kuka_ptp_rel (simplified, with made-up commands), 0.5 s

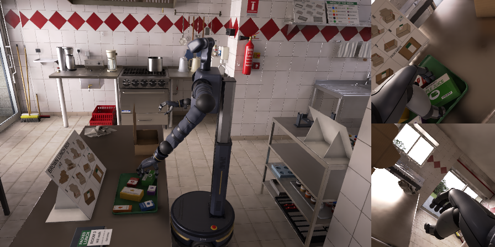R joints -52 32 14 132 -12 -3 43, 365 -304 1002, 66 11 -74, 73 12 67, 35, tips 15 22 124, 21 73 125, 4 72 125, -13 73 122, -28 75 109. L joints 21 99 -74 105 -21 -1 107, 348 515 919, 0 0 -100, -99 14 0, 68, tips 15 -5 125, 24 -88 126, 6 -89 125, -10 -40 67, -22 -39 60. Torso joints 829. Base. Camera 127 1734 1740, 2 -92 -38, -100 -4 3

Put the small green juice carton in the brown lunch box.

R: GRIP(35.6)
L: PTP_REL {A1 -0.06, A2 -0.03, A3 0.07, A4 -0.05, A5 0.01, A6 0.03, A7 0.00}
L: GRIP(57.7)
L: SET_thumb({thumb_x 0.1, thumb_y -2.6, thumb_z 0.0})
L: SET_index({index_x 0.0, index_y -1.4, index_z 0.0})
L: SET_middle({middle_x 0.0, middle_y 1.3, middle_z 0.0})
L: SET_ring({ring_x 0.1, ring_y 0.0, ring_z 0.2})
L: SET_little({little_x 0.0, little_y 1.0, little_z 0.0})
